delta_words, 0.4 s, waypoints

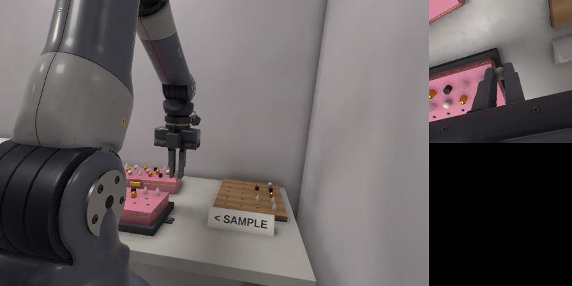R -88 208 614, 0 100 1, 99 0 -17, 13. Base. Camera 1174, 1 19 98, 100 -6 0

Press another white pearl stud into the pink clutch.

R left 62 down 8 near 45 tipaway 0 close 13 B501500500
